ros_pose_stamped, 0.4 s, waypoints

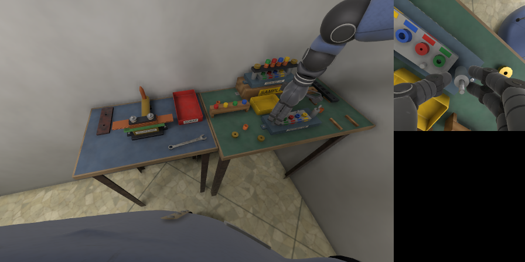R 642 -208 71, 1 2 -100, -89 46 0, 25, tips 0 -24 177, 15 23 178, -15 23 178. Base. Camera 127 14 555, 57 16 -80, 27 -96 0
pose: {position: {x: 0.6418, y: -0.2081, z: 0.0715}, orientation: {x: -0.520, y: 0.854, z: 0.007, w: 0.008}}
gripper: {position: 0.0251}
thumb: {thumb_x: 0.0000, thumb_y: -0.0244, thumb_z: 0.1769}
index: {index_x: 0.0152, index_y: 0.0234, index_z: 0.1783}
middle: {middle_x: -0.0152, middle_y: 0.0231, middle_z: 0.1778}
base: {forward: 0.0000, left: 0.0000, turn_left: 0.000}

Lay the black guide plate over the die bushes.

pose: {position: {x: 0.6427, y: -0.2080, z: 0.0800}, orientation: {x: -0.520, y: 0.854, z: 0.007, w: 0.008}}
gripper: {position: 0.0269}
thumb: {thumb_x: 0.0000, thumb_y: -0.0254, thumb_z: 0.1769}
index: {index_x: 0.0152, index_y: 0.0246, index_z: 0.1783}
middle: {middle_x: -0.0152, middle_y: 0.0233, middle_z: 0.1777}
